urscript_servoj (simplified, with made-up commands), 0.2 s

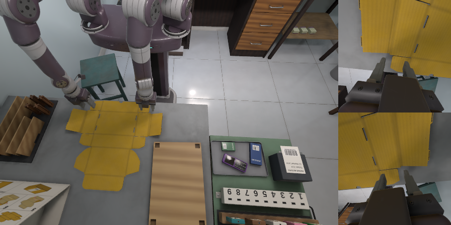R joints 17 30 58 87 37 7 -56, 347 -258 42, 1 8 -100, 4 -100 -8, 50. L joints -22 25 67 82 44 5 -20, 333 64 42, 2 -8 -100, 4 -100 8, 50. Torso joints 781. Base. Camera 730 231 799, -45 -6 -89, -10 99 -1
right: servoj([0.2922, 0.5194, 1.0193, 1.5146, 0.6421, 0.1302, -0.9746])
right: rq_move(119)
left: servoj([-0.3799, 0.4300, 1.1631, 1.4369, 0.7697, 0.0935, -0.3414])
left: rq_move(119)
set_torso([0.781])
set_base([0.000, 0.000, 0.0000])

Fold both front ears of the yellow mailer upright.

right: servoj([0.2901, 0.4656, 1.1166, 1.4788, 0.6944, 0.1323, -1.0228])
left: servoj([-0.4041, 0.3840, 1.2498, 1.3876, 0.8121, 0.1100, -0.3582])
set_base([0.000, 0.000, 0.0005])
